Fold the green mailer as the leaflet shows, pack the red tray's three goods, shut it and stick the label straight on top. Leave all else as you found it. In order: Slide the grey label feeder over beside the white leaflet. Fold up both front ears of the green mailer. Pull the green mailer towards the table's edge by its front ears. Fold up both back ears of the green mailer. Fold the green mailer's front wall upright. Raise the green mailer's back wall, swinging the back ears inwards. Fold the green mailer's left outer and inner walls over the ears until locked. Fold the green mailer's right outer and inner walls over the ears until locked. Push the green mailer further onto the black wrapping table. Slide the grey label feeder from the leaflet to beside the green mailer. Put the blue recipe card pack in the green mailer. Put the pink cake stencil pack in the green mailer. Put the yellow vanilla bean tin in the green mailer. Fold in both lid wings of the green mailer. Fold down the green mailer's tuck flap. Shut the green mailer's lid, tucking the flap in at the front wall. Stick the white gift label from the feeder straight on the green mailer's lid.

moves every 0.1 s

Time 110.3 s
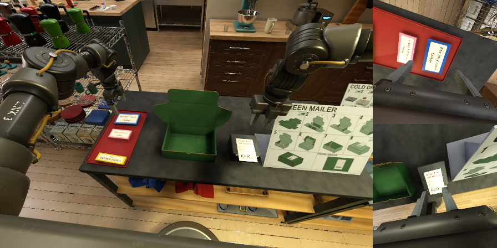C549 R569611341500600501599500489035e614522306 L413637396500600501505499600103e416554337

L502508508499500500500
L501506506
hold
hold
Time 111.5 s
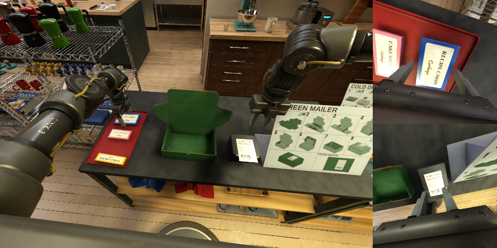C550 R569613341500600500599500489035e613522304 L414661395500600501508499600099e424572334

L500506501
hold
hold
L500498500500500500460
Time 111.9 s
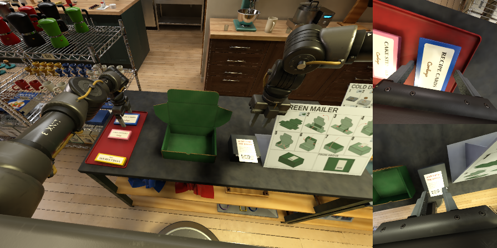C550 R569613340500600500599500489035e613522303 L414663395500600501508499600099e424573334

L500499500500500500460
L501500500500500500460
L500500500
L500500500500500500460
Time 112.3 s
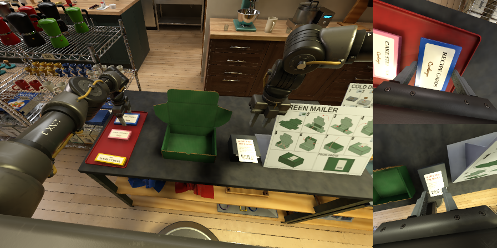C550 R569613340500600500599500489035e613522303 L414662395500600501508499600084e425573333

L500500500500500500490
L500500500500500500490
L500500500500500500490
hold
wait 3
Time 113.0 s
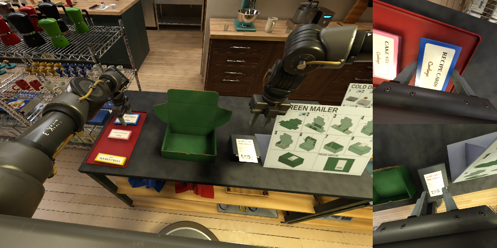C550 R569613340500600500599500489035e613522303 L414662395500600501508499600084e425573334

L500475500
L500450498
L505440491
L512447481
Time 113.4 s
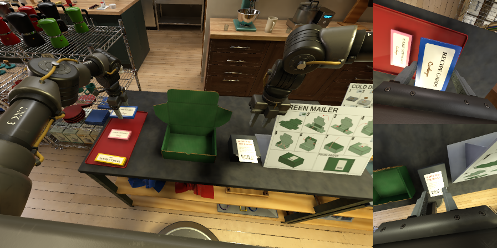C550 R569613340500600500599500489035e613522303 L416644393500600501508499600084e414559334

L521467470499501500500
L529487460e462483487
L533498455499502500500e470483488
L535500451e482481491
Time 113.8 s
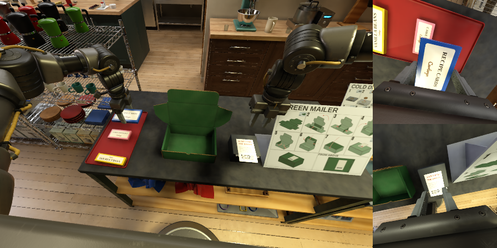C550 R569613340500600500599500489035e613522303 L428638376499600501510499600084e398549328

L536502448499501499500e489489494
L538502449499501499500e494496497
L543501457499501499500
L550501468e526499511
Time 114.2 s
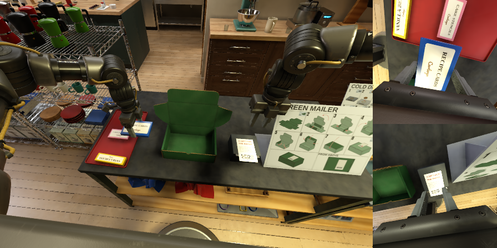C550 R569612341500600500599500489035e613522303 L445639357500600501511499599084e396546328

L557501479499501500500e542492516
L561500490e551495517
L562500494e553500515
L562500495
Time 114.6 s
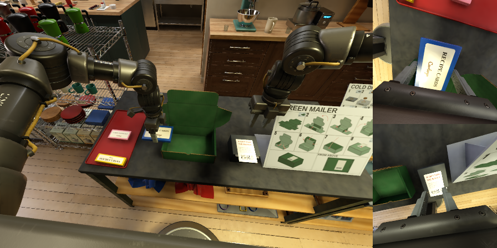C550 R569614340500600500599500489035e612523303 L471640352499600500512500599084e416545334

L560500496
L561500496
L560502496
L558505496
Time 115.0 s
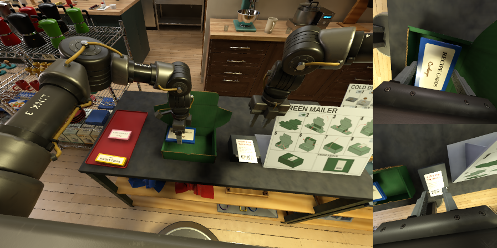C550 R569614340500600500599500489035e613523303 L497641350500600500512500599084e440548336

L539521497e540514497
L517541499
L503545500
L498539500
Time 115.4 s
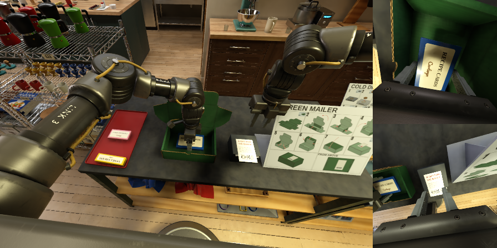C550 R569613340500600500599500489035e613522303 L505656349500600500512500599084e453557334

L497526501
L499516500
L500510499
L500508500
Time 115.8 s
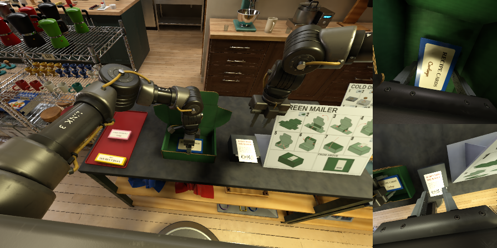C550 R569613340500600500599500489035e612522303 L504663349500600500512500599084e453564334

L499505500
hold
hold
L499503499499500500513
hold
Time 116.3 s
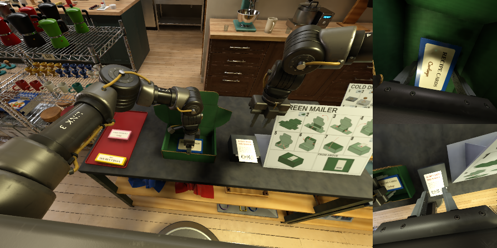C550 R569613341500600500599500489035e613523304 L505663350500600501512499599084e454564334

hold
L500503500
L500499500
L500479499
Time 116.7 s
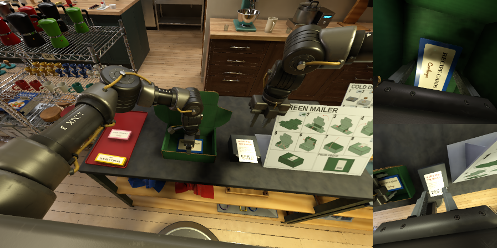C550 R569613340500600500599500489035e613522303 L504664349500600500512500599097e454565334

L499454500
L493444501e486458505
L484448500
L467466502
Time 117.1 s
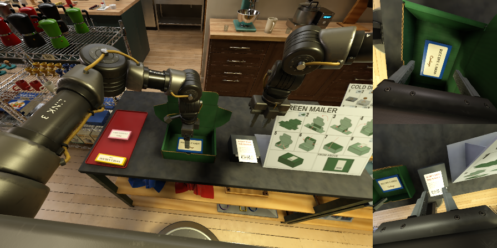C550 R569613341500600500599500489035e613523304 L501644350500600501512499599097e447550336

L449487503
L439498504
L436500504e441494496
L438499503e445493492
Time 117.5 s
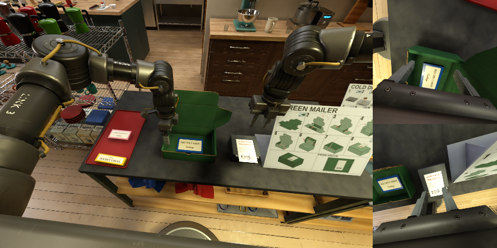C550 R569613340500600500599500489035e613523303 L477640351500600500512500599097e424546335

L439499502e447495489
L439499504
L439499507
L439500512
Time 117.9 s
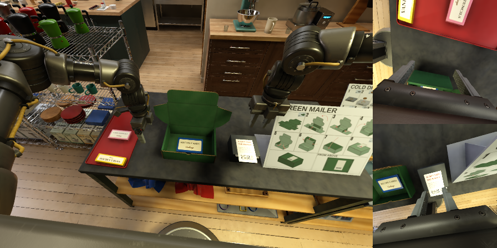C550 R569614340500600500599500489035e613523304 L451640354500600500512500599097e401545330

L441500517
L442500520500501500500e470498484
L445499521500501500474e476496486
L451498520
